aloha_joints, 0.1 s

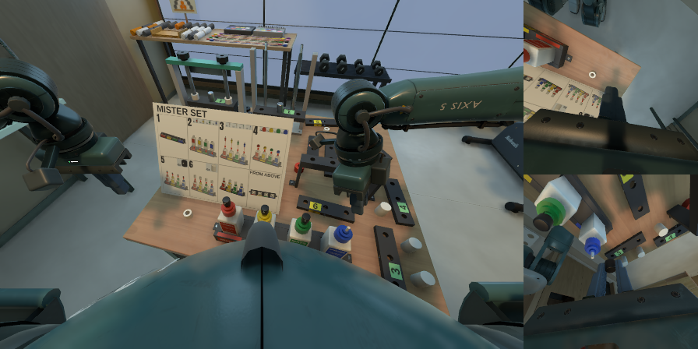R joints 106 43 -105 126 -72 101 29, 301 -203 221, -23 -33 -92, 80 -60 2, 17. L joints 99 78 -91 130 -84 95 -127, 334 303 232, 1 0 -100, -1 100 0, 0. Torso joints 384. Base. Head 0 50. Camera 106 0 547, 64 0 -77, 0 -100 0
[1.733, 1.355, -1.590, 2.268, -1.462, 1.652, -2.216, 0.00, 1.851, 0.742, -1.830, 2.199, -1.264, 1.766, 0.498, 0.16, 0.384, 0.000, 0.000, 0.000, 0.001, 0.873]

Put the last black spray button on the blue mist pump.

[1.733, 1.355, -1.590, 2.268, -1.462, 1.653, -2.216, 0.00, 1.852, 0.696, -1.813, 2.306, -1.258, 1.752, 0.508, 0.00, 0.383, 0.000, 0.000, 0.000, 0.001, 0.872]
